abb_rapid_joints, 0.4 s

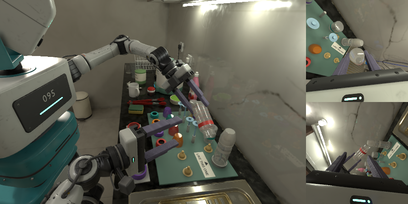R joints 56 45 -70 129 -8 -39 -16, 529 0 274, 77 63 0, 0 0 -100, 80. L joints 114 53 -106 103 -99 45 126, 625 176 264, 68 -34 -65, 61 -23 76, 55. Torso joints 385. Base. Camera 498 -359 589, -9 86 -51, 99 12 3
T_ROB_R: MoveAbsJ [56.5,45.4,-69.9,128.8,-8.1,-39.2,-16.3], vmax, fine, tool0;
T_ROB_R: g_MoveTo 80.2;
T_ROB_L: MoveAbsJ [114.0,52.9,-106.0,103.5,-98.8,45.2,125.8], vmax, fine, tool0;
T_ROB_L: g_MoveTo 54.8;
Set_torso [385.3];
Set_base [0.0,0.0,0.0];

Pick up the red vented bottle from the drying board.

T_ROB_R: MoveAbsJ [56.6,45.4,-69.9,128.9,-8.0,-39.4,-16.4], vmax, fine, tool0;
T_ROB_L: MoveAbsJ [106.6,57.8,-103.0,116.1,-122.0,31.5,153.0], vmax, fine, tool0;
T_ROB_L: g_MoveTo 52.8;
Set_base [-0.2,0.0,0.0];
